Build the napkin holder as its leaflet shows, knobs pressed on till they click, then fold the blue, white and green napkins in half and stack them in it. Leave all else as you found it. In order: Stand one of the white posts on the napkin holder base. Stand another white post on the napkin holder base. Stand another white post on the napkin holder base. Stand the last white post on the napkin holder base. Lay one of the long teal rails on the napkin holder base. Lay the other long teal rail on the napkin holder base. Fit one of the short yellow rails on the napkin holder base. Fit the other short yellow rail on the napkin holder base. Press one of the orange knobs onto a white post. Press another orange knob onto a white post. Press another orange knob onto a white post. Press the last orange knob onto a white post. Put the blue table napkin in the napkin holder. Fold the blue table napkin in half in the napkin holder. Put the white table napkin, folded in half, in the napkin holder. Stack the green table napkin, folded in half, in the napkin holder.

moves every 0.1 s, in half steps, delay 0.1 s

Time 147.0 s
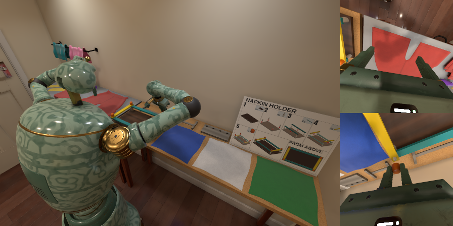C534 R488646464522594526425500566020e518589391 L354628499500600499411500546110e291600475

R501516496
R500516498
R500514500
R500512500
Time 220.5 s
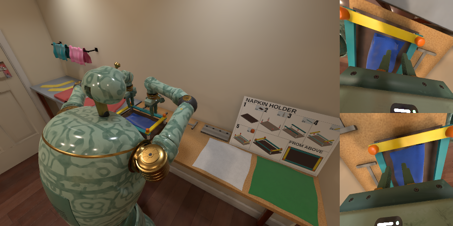C534 R471648461499600500449500414027e517595405 L428648488500600500544500590028e357606475

L500506498
L500516498502502500500
L500524498
L502530498500502500500
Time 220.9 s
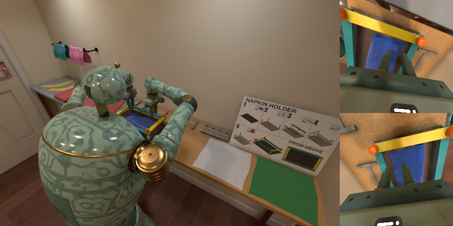C534 R471648461499600500449500414027e517595405 L428651488500600500545500589028e357607475

L502532498e502528500
L502534498500504500500
L502534498
L502532498500504500500
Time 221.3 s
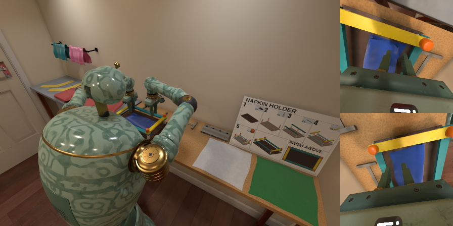C534 R471648461499600500449500414027e517594405 L429658488500600500547500588028e357613475

L500532498500504500500
L500532500500504498500
L500524500500504498500
L498516500
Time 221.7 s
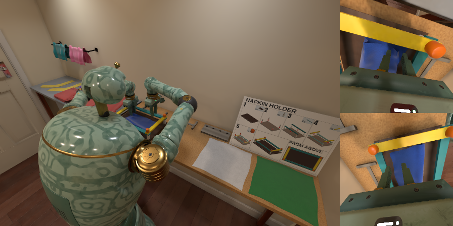C534 R471648461499600500449500414027e517595405 L429665488500600500549500587028e357617475

L500508498
L500502498
hold
L498498500500502500494
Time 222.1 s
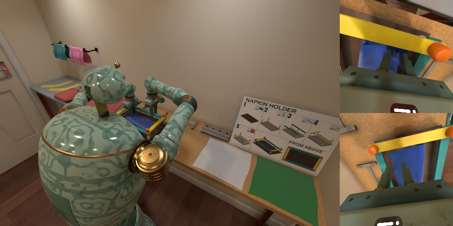C534 R471648461499600500449500414027e517594405 L429668488500600500550500587028e357619474

hold
hold
hold
L500498498500498500493
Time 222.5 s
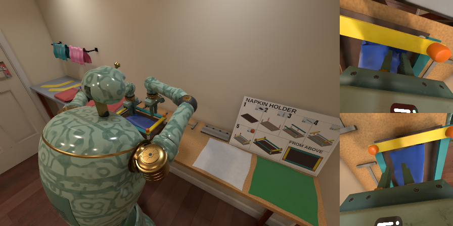C534 R471648461499600500449500414027e517595405 L429667488500600500551500586022e357619474

hold
hold
hold
L500500500502500500495
hold
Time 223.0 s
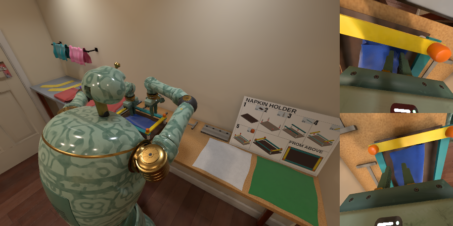C534 R471648461499600500449500414027e517595405 L429667488500600500550500587015e357619474

hold
hold
L500498498500502500495
L500498498500500500495
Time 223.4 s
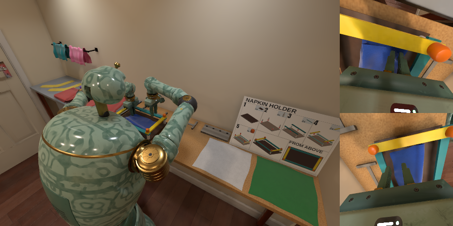C534 R471648461499600500449500414027e517595405 L429668488500600500550500586002e357619474

hold
L498498500500500500500
hold
hold
hold
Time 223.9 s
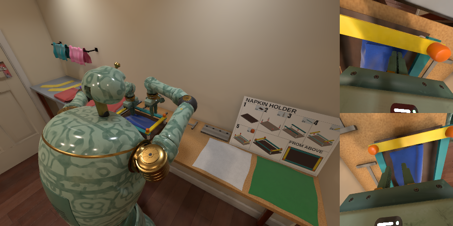C534 R471648461499600500449500414027e517595405 L429668488500600500550500586002e357619474

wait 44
L500500498
hold
hold
hold
L500498500502500498500
L501498504507500495500
L501498506511498494500
L503498509513498492500
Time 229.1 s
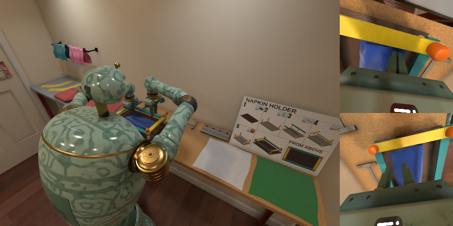C534 R471648461499600500449500414027e517595405 L429667489502600504550496586002e356619474

L503496509513498492500
L503496509515498492500
L503496509516498490500
L503496509514498490500
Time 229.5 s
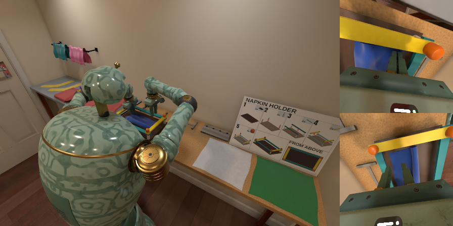C534 R471648461499600500449500414027e517595405 L430667491508599515548483586002e353620473

L501498508511498494500
L501498504509498495500
hold
hold
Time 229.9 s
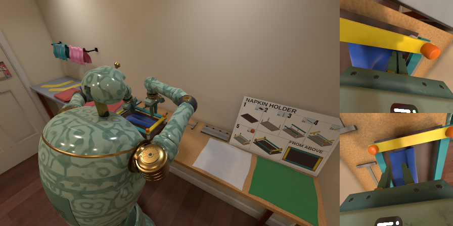C534 R471648461499600500449500414027e517595405 L430667492512597523546474585002e351621472

hold
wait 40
R490502500498500500496
R482506501496500501486
R473512502495500503500
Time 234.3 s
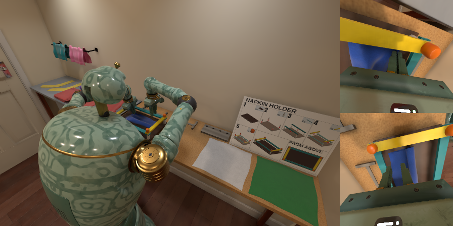C534 R469649461499600499449499414013e516595406 L430667492512597523546474585002e351621472

R469516505495500503493
R467520505493500503500
R469524505493500503495
R475524506495500505500
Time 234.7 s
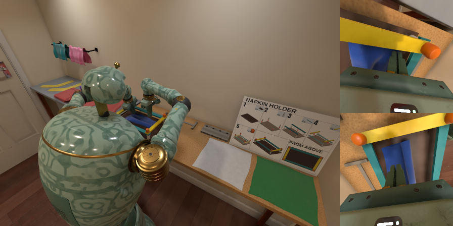C534 R462653462497600494449493414000e511597409 L430667492512597523546474585002e351621472

R479526505495500505500
R481530505495500503500
R483532505495500503500
R488534502
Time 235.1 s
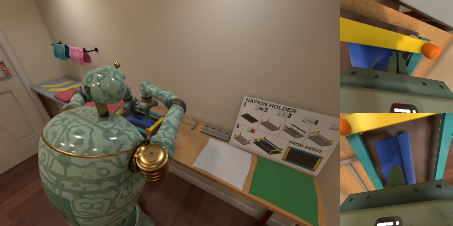C534 R458660463494599490449488415000e505602411 L430667492512597523546474585002e351621472

R492534501498500502500
R496526499
R498518498
R500510498
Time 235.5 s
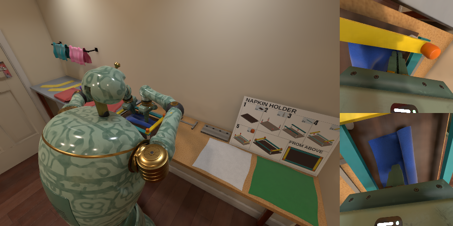C534 R456666464493599488450486415000e503607412 L430667492512597522546474585002e351621472

hold
hold
hold
R499498496
R497498493 L498500498498500502500
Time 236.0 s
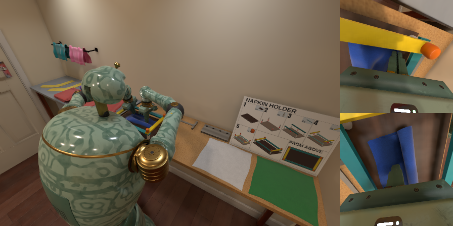C534 R456667463493599488450486415000e503608412 L430667492513597522546474585002e351621472

R495498491 L499498496495500503500
R494498489 L499498496495500503500
R494498487 L497500495495500503500
R494498489 L497498495495500503500
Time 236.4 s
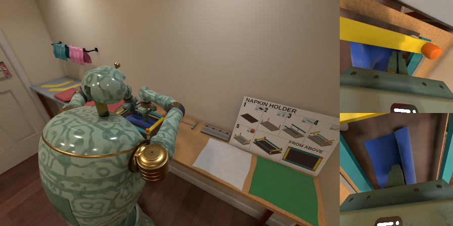C534 R455667461493599488450486415000e504608412 L430667492510598519546478586002e352621472

R494496489 L499498496495500503500
R494496489 L499498496493500503500
R492494488 L497498495493500503500
R492494488 L497500495496500501500
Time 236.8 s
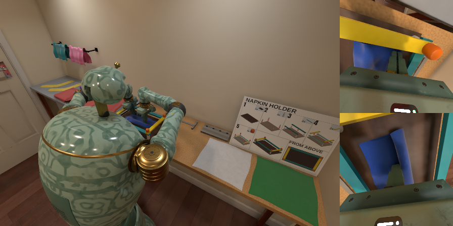C534 R454667459493599488450486415000e505607411 L429667491508599515547483587002e353620473

R494494489 L497500495496500501500
R494496487 L497498493493500503500
R492496487 L499498494495500503500
R492496488 L499498496495500503500
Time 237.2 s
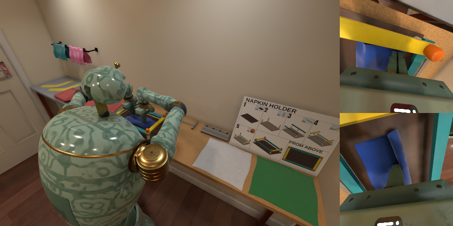C534 R452666457493599488450486415000e506606411 L429667490506599511547487587002e353620473

R494496489 L497498495495500503500
R494496489 L497500495495500503500
R495498491 L499500496495500503500
R497498493 L499498496496500501500
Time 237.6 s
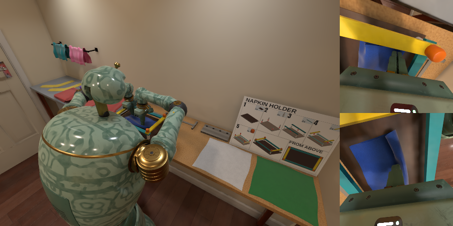C534 R451665454493599488450486415000e507605411 L428667489504600508547491588002e354619473

R499498496
hold
hold
R499500496
R497500491 L500500498500500502500
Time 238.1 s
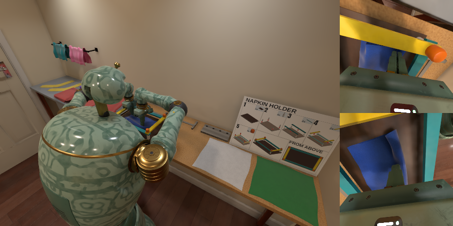C534 R451665454493599488450486415000e507605411 L428667489504600506547493588002e354619473

R498500489502500498500 L498500498498500502500
R498500488504500499500 L498498498498500502500
R498500486504500499500 L499498496498500502500
R501502484502500498500 L499498496498500502500
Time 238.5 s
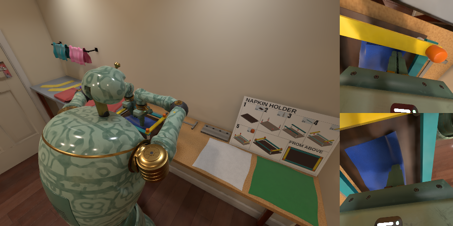C534 R450665452493599490450488415000e508605410 L428667489503600505548494588002e355619474

R502502486502500498500 L498498498498500502500
R502502486502500498500 L498500498498500502500
R504502487503500496500 L499500496498500502500
R504502487503500496500 L497498495498500502500
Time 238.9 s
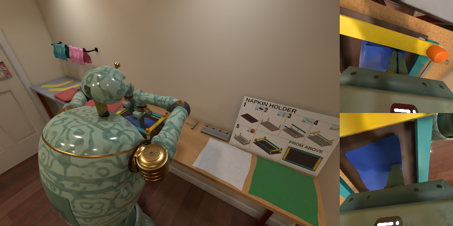C534 R451666449494599492449490414000e511604409 L428667488502600503548496588002e355618474

R506502487504500499500 L497498495498500502500
R508502487504500499500 L498500498496500501500
R506500489 L500500498
R505500493500500498500 L498498498
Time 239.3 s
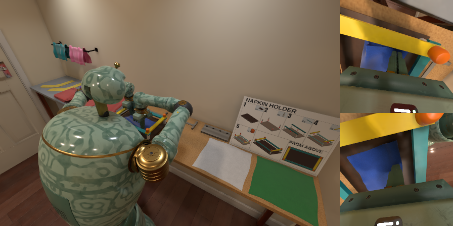C534 R452666446496600495449494414000e513603408 L427667488500600501548499588002e355618474

R503500496 L498498498
hold
hold
hold
R500500498 L500498500502500498500
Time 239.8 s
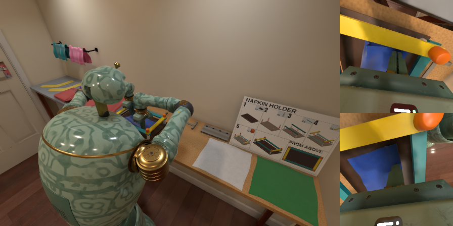C534 R453667445497600495449494414000e514603408 L427667487500600500548500588002e355618474

R500502498502500498500 L502498502507500497500
R498504498504500499500 L501500504509500495500
R498504498504500499500 L503500505511500494500
R499504496504500499500 L503498507513500492500
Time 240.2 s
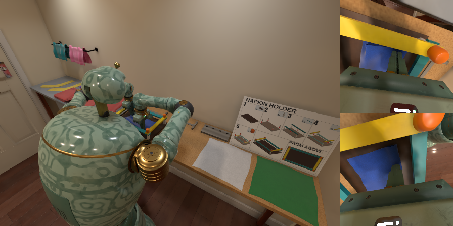C534 R453667445498600497449496414000e514603408 L428667488502600504548495588002e354619474

R498504498505500497500 L503498507513500492500
R498504498 L503500505511500494500
L502500502509500495500
hold
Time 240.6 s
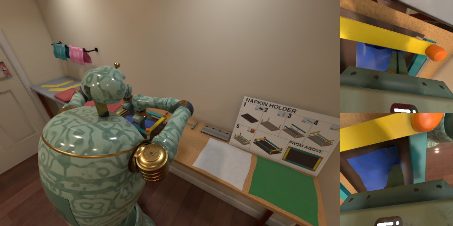C534 R453668445500600500449499414000e514603408 L429667490508599513547485587002e352620473

hold
L500498500
hold
L500498500500500500508
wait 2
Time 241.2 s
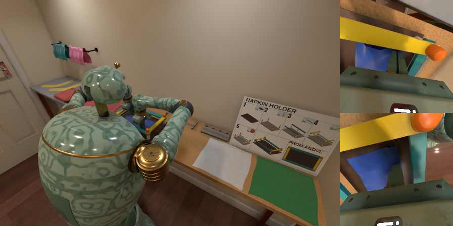C534 R453668445500600500449499414000e514603408 L429667490509598515547482587010e351620472

hold
hold
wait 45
L500498500500500500508
hold
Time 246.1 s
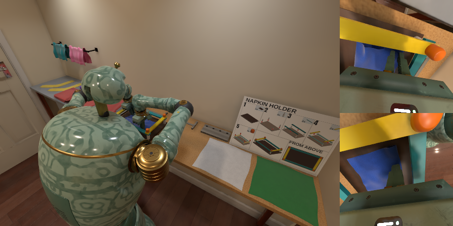C534 R452668445500600500449499414000e514603408 L429667490509598515547482587010e352620472

hold
hold
hold
L498496498
L498492498
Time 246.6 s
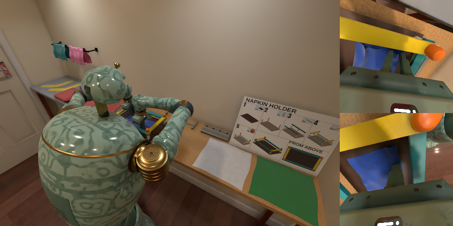C534 R452668445500600500449499414000e514603408 L429667490509598515547483587018e352620472

L498484498498500502500
L497478495495500503500
L495474491493502505500
L490476484491504507491
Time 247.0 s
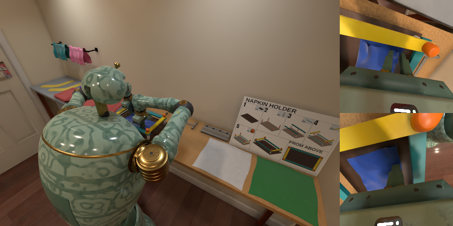C534 R452668445500600500449499414000e514603408 L428663489507599513547485587018e352618473

L486480475487504508500
L481486466485504508492
L478496460487502506500
L477504458491500507500
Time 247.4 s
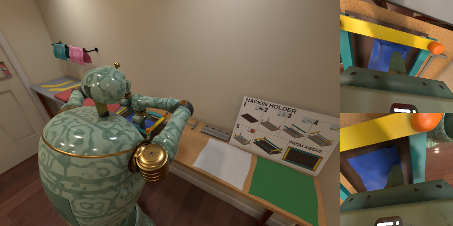C534 R452668445500600500449499414000e514603408 L425659484503600504550495586000e352614473

L476512460
L479518466
L484520473
L488520478
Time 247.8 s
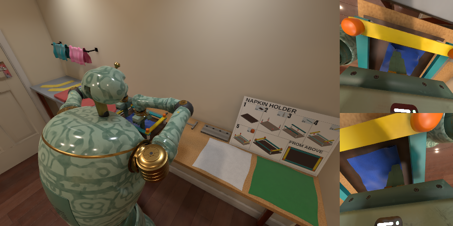C534 R452668445500600500449499414000e514603408 L420662475500600501550500586000e348614471

L491518482
L490514486
L492512488
L495512491
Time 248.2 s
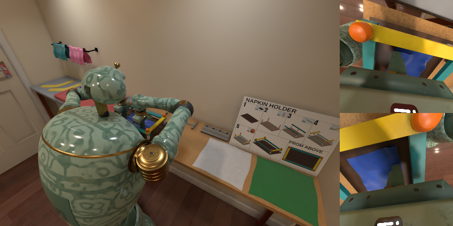C534 R452668445500600500449499414000e514603408 L418666471500600500550500586000e345616470

L497508493
L498504498
L498502498
hold
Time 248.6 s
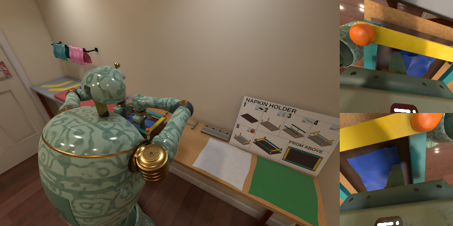C534 R452668445500600500449499414000e514603408 L417667470500600500550500586000e344617469

L500500500
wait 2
L500502498
L500504500
L500504500
hold
R500498498 L500498500
R500490498 L500490500
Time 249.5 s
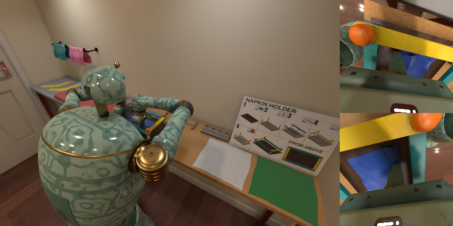C534 R452668445500600500449499414000e514603408 L417668470500600500550500586000e344617469

R500478500 L500480498
R500468498 L498468498
R503456496 L498456498
R509446495500500500515 L500448498500500500515
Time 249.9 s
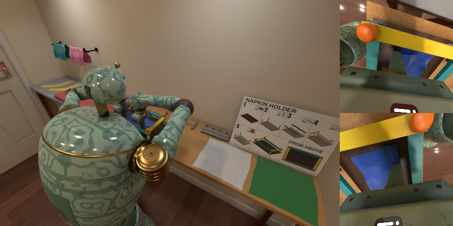C534 R453664445499600499449499414000e514600408 L417664470500600500550500586000e344615470

R520440491 L505440497
R527436486500500500530 L505436497500500500530
R531438485 L503438496
R531444487500500500510 L503446496500500502510
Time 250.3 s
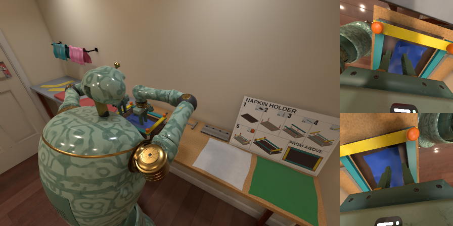C534 R457651443499600500449500414030e518591404 L418651470500600500550499586030e345608470

R524458490 L503460496
R515472492 L502474498
R507486495 L500486498
hold
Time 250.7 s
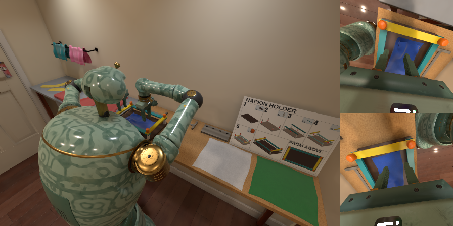C534 R462641441499600500449500414040e522585400 L418641470500600500550500586040e347603471

hold
hold
hold
B500499500
L500498500 B499494500
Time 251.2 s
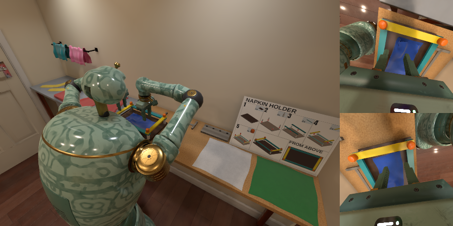C534 R462641441499600500449500414040e522585399 L418641469500600500550500586040e347602471

B498486500
R503498496 B497477500
B495468500
B494459500
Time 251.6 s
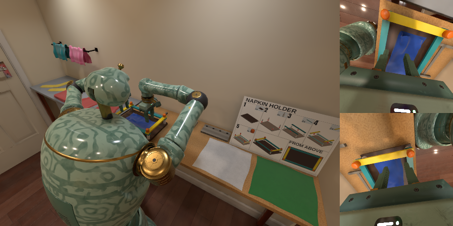C534 R468641436500600500449500414040e526584396 L424641465500600500550500586040e352602467

B493452500
B492447500
B492442500
B491438500
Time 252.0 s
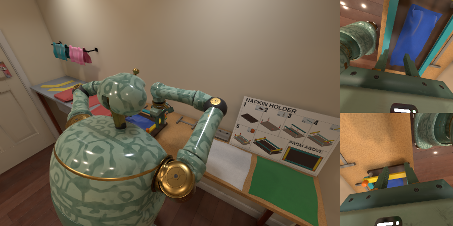C534 R485641422500600500449500414040e542584382 L442641450500600500550500586040e368602454

B491437499
B491438499
B491440500
B492443500
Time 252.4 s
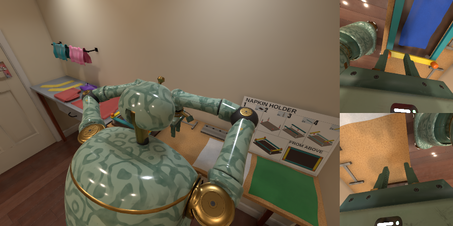C534 R505641406499600500449500414040e564584364 L461641434499600500550500586040e390602436

B492448500
B493454500
B495462500
B496471500
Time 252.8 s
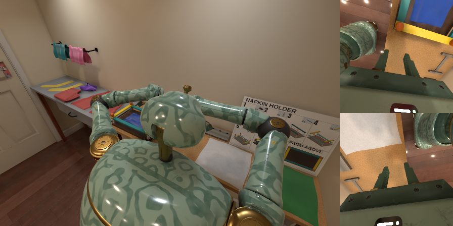C534 R523641390499600500449500414040e582585349 L479640419499600500550500586040e408602421

B497480500
B498490500
hold
hold
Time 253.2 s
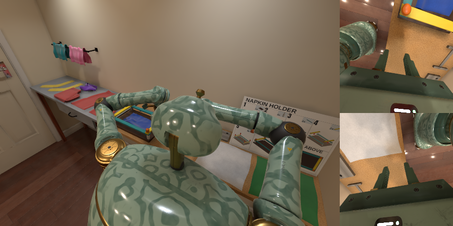C534 R530641384499600500449500414040e589585343 L486640413499600500550500586040e415602415

hold
hold
hold
hold
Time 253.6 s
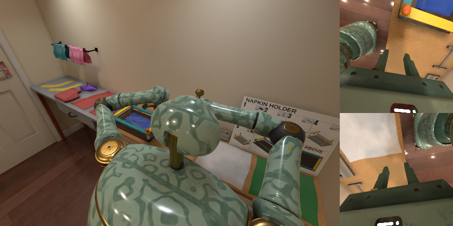C534 R530641384499600500449500414040e589585343 L486641413500600500550500586040e415602415

R512504490 L512504490
R528508478 L528508478
R544514469 L544512467
R555518463 L556516459
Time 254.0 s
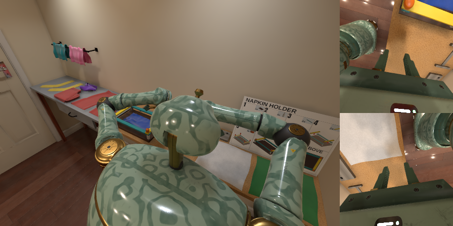C534 R534642381499600500449500414040e592585341 L490642410500600500550500586040e418602416

R558518457 L560520455
R558518457 L560520455
R560520457 L558518455
R560520457 L560518457
